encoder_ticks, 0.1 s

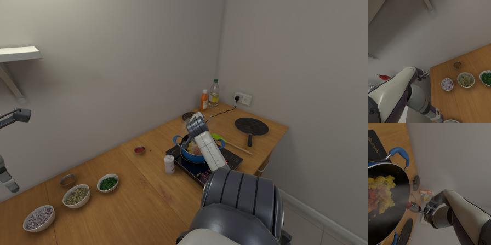R joints -10 29 48 117 -9 -75 -26, 296 -718 1044, -33 -74 -59, 88 -47 10, 2, tips 15 39 125, 24 55 125, 6 55 126, -11 43 57, -22 41 52. L joints 84 0 -65 77 43 -98 63, 619 -83 1167, 0 0 -100, -100 0 0, 96, tips 15 12 123, 21 -106 124, 4 -106 125, -13 -107 122, -28 -104 102. Torso joints 767. Base. Head -63 33. Camera 90 -79 1499, 38 -75 -55, -89 -46 0
1937,2376,2599,3381,1950,1189,1755,2,15,39,125,24,55,125,6,55,126,-11,43,57,-22,41,52,3008,2054,1307,2926,2533,928,2767,96,15,12,123,21,-106,124,4,-106,125,-13,-107,122,-28,-104,102,767,0,0,2048,1332,2424

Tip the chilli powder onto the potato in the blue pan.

1919,2366,2534,3389,1831,1218,1769,0,15,48,122,23,52,124,5,50,123,-11,43,57,-21,41,52,3008,2054,1307,2927,2533,928,2767,96,15,12,123,21,-106,124,4,-106,125,-13,-107,122,-28,-104,102,767,0,0,2048,1333,2424
